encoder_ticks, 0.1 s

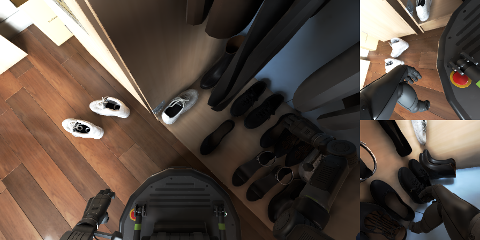R joints 21 13 43 82 51 -61 -113, 437 -528 163, 27 -43 -86, 70 71 -14, 71, tips 15 3 124, 21 90 126, 4 89 125, -13 91 122, -27 88 110. L joints -40 12 4 122 -1 -34 8, 113 287 170, -33 12 -94, -94 1 33, 63, tips 15 -8 124, 21 -86 125, 4 -86 125, -13 -86 122, -27 -88 110. Torso joints 6. Base. Head 0 46. Camera 312 -1 869, 23 0 -97, 0 -100 0
2283,2200,2542,2979,2629,1349,768,71,15,3,124,21,90,126,4,89,125,-13,91,122,-27,88,110,1588,2184,2093,3438,2033,1657,2143,63,15,-8,124,21,-86,125,4,-86,125,-13,-86,122,-27,-88,110,6,0,0,2048,2047,2572

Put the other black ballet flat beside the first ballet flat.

2301,2202,2531,2898,2649,1398,713,60,15,14,124,21,85,126,4,86,125,-13,85,122,-28,87,109,1588,2184,2093,3438,2033,1657,2143,63,15,-8,124,21,-86,125,4,-85,125,-13,-86,122,-28,-90,109,6,0,0,2048,2047,2572
